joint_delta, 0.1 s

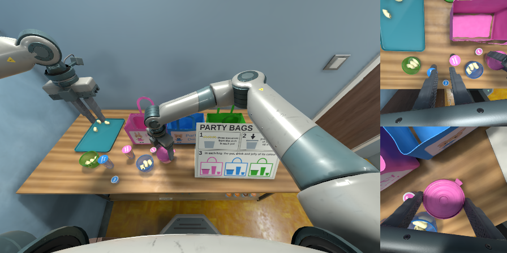R joints 88 -3 -107 97 85 -73 141, 471 136 66, 0 0 -100, -64 -77 0, 91. L joints 111 67 -100 118 -78 94 -120, 497 382 288, 0 -1 -100, 15 -99 1, 26. Torso joints 777. Base. Head 0 49. Camera 134 4 659, 66 0 -75, 0 -100 0

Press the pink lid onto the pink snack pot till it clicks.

R500500500499500500499490 B500500500
